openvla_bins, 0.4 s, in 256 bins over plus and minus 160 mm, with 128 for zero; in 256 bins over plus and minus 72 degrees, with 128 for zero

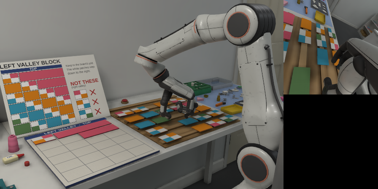R 149 96 1153, -1 95 32, 99 -4 13, 33, tips 22 29 161, 22 105 162, 9 62 105, -14 57 94, -30 56 84. Base. Camera 479, 2 -95 -30

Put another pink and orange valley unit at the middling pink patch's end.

194 128 141 126 180 147 63 128 128 128 128 128 128 128 128 128 128 128 128 128 128 128 128 128 128
